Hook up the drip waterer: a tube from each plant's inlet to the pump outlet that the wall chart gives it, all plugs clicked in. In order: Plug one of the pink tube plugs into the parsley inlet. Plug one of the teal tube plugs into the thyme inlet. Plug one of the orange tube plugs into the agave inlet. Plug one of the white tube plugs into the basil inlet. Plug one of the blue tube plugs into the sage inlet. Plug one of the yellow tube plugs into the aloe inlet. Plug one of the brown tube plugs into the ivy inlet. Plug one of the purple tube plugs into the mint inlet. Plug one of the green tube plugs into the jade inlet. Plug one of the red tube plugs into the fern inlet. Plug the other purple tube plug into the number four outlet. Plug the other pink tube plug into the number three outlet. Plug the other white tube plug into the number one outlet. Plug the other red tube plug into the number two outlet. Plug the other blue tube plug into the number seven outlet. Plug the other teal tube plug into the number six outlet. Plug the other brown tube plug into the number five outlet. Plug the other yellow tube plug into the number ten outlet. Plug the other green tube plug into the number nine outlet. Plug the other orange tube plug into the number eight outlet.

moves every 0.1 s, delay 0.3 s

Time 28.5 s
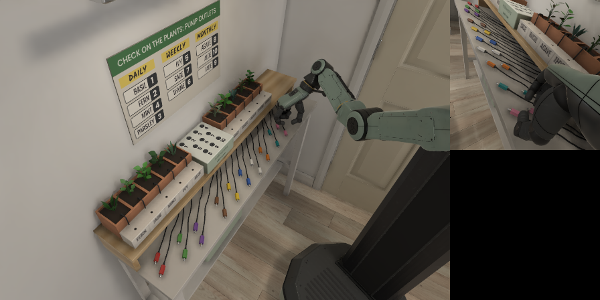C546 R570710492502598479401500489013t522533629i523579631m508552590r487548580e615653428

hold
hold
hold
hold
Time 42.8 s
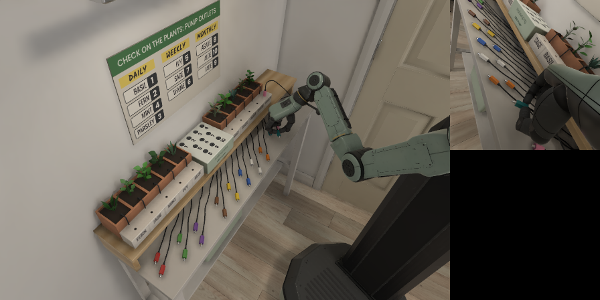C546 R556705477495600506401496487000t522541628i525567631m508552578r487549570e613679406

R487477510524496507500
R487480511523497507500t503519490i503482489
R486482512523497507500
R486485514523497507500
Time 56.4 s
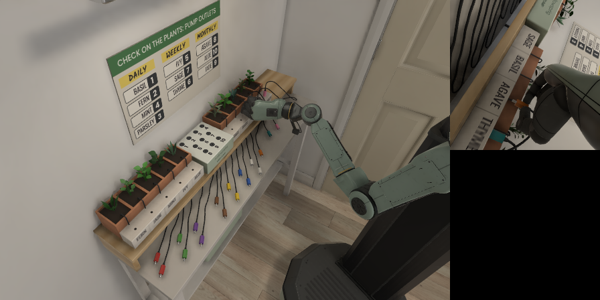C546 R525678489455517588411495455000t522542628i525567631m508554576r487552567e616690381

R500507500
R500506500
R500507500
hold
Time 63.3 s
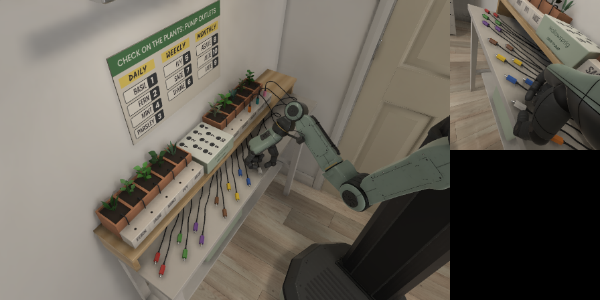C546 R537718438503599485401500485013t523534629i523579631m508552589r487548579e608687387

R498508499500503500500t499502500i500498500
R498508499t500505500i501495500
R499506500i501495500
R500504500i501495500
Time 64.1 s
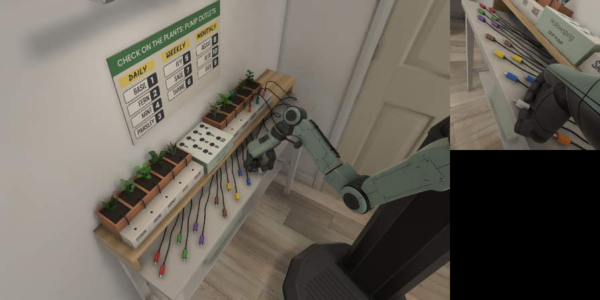C546 R535722437502599484401500489006t523538629i524573631m508552589r487548579e609688385

Rt501505497i501494496m500500499r500500499
Rt501513494i502488493m500500496r500500497
R500500500t502518491i503484490r500500496
R500496500m500500496
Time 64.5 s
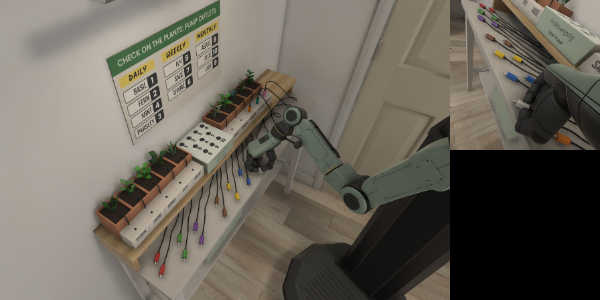C546 R535722437502599484401500489003t522539629i524569631m508552589r487548579e609688385

R500491500502500501500t503517492i503485492m500500496r500500497
R500483499506499503500t502517492i501484491m500500496r500500497
R501475498510498504500m500500496r500500497
R500468499516496506500m500500496r500501497
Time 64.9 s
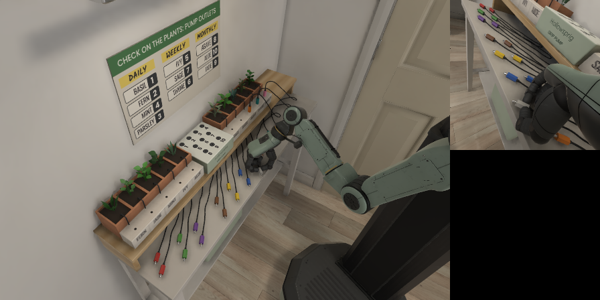C546 R535722437502599484401500489000t523541627i527567629m508552585r487548576e609688385

R499464501520495507500
R499464502522495508500i503483489m500500497r500501497
R497465505523495509500
R496468508522495508500m500501498r500501498
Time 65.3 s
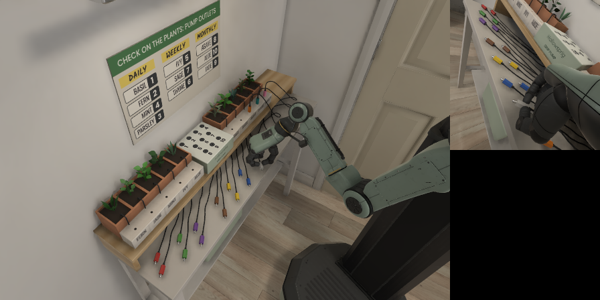C546 R535711438496600500401496486000t522542628i525567631m508553580r487549572e611689381

R494469512522495508500
R493472515522495508500m500501499r500502499
R492476518521495508500
R490479521521495508500
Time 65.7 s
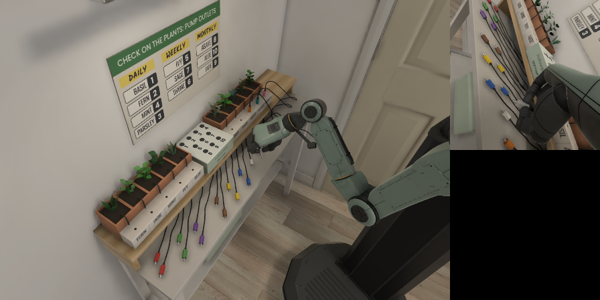C546 R534696441482593533404490476000t522542628i525567631m508553577r487550569e613691376

R489482523521495508500
R488487525522495508500
R487491527522495509500
R487495528521495509500
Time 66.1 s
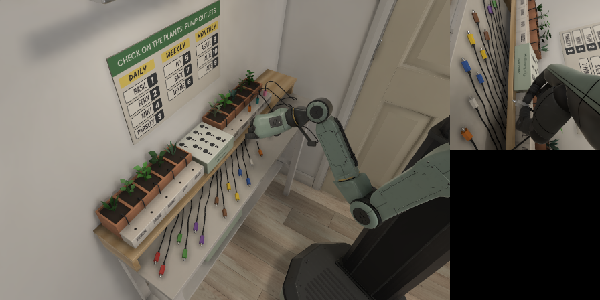C546 R529684450468574559407488465000t522542628i525567631m508554576r487552568e615692375

R487498528521495508500
R486501528520496508500
R487503525518496507500
R491504518514497505500
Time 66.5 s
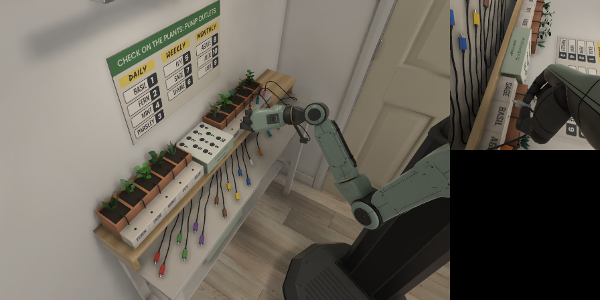C546 R523678463455548576412490454000t522542628i525567631m508554576r487552568e616692374

R495504511509499504500
R498502505
hold
R500500500
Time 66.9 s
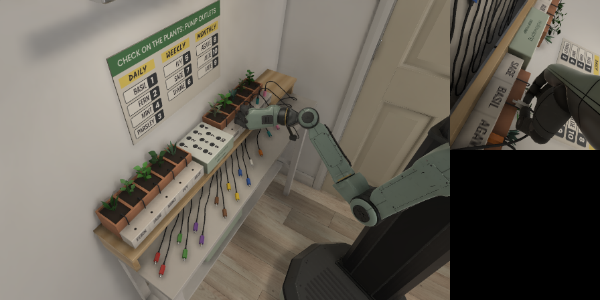C546 R517677474447522582416495447000t522542628i525567631m508554576r487552568e615691376

hold
hold
R500501500501499501500
R500503501501500502500
R500505501
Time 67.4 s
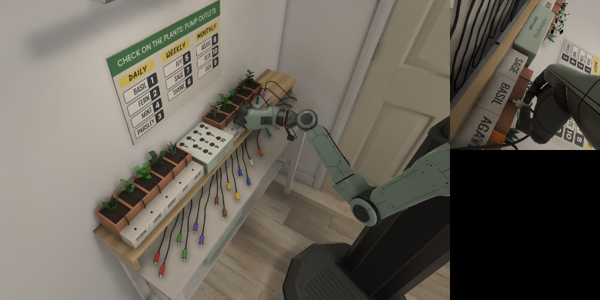C546 R516678475447518583416495447000t522542628i525567631m508554576r487552568e615691376

R500506500500500501500
R500506500
R500507500
R500506500
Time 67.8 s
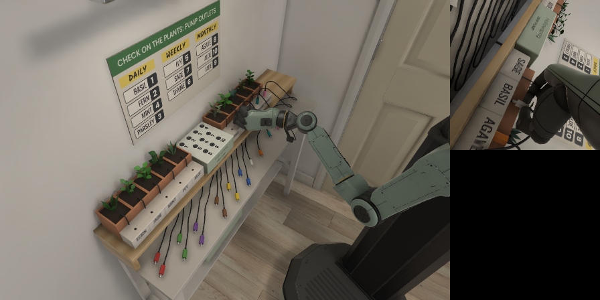C546 R516679476446516583416494446000t522542628i525567631m508554576r487552568e616691376

R500506500
hold
R500505500
hold
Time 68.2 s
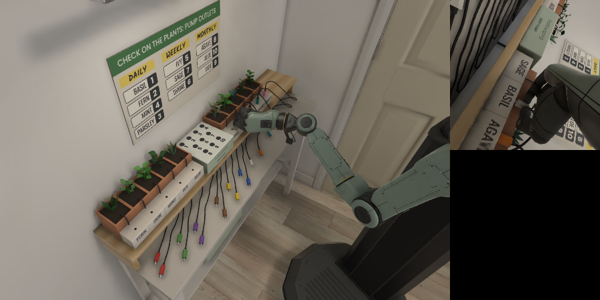C546 R516681476446516583416493446000t522542628i525567631m508554576r487552568e616692375

hold
R499504500501500499500
R499505500501500498500
R499506499501500498500
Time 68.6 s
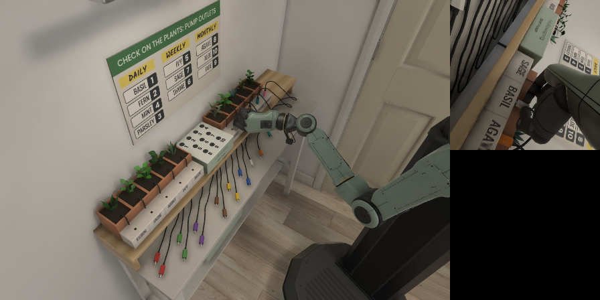C546 R516681476446516583416493446000t522542628i525567631m508554576r487552568e616692375

R499506499502499497500
R499508500
R499509500
R500510500t504516493i504482488
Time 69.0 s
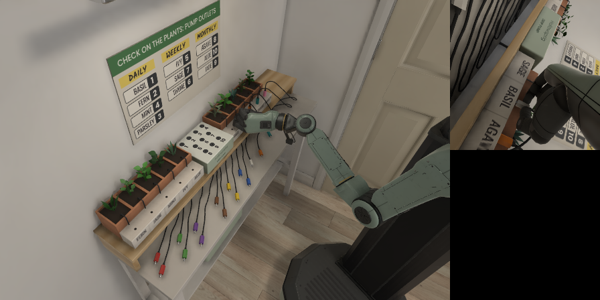C546 R516681476446515583416496446000t521542628i525568631m508554576r487552568e616692375

R500511500
hold
R499510501
hold
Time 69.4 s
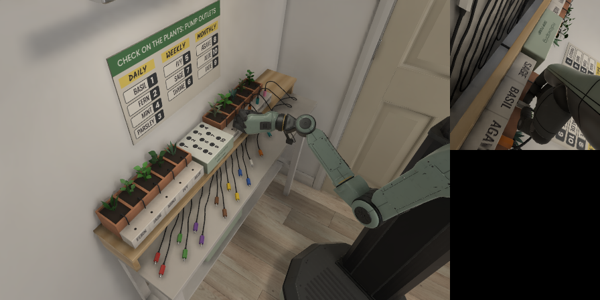C546 R516682475446515583416497446000t520543627i524568631m508554576r487552568e616692375

hold
R500505500
R500502500
R499499500
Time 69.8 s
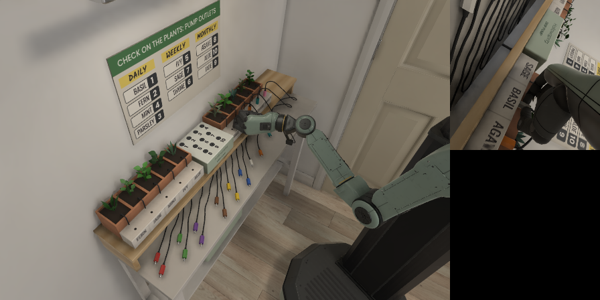C546 R516683475446515583416497446000t520542628i524568631m508554576r487552568e616692375

R500496500
R500496500
hold
hold
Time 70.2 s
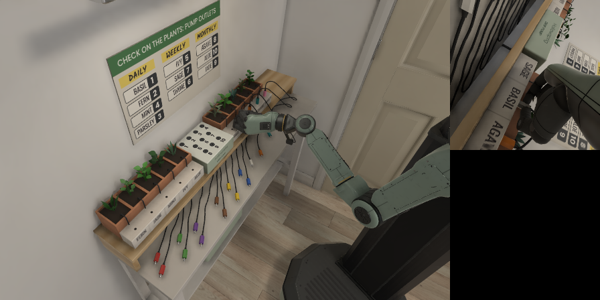C546 R516683475446516583416498446000t521542628i525567631m508554576r487552568e616692375

R500501500
R500505500
R500507500
R500508500t503512494i503486491
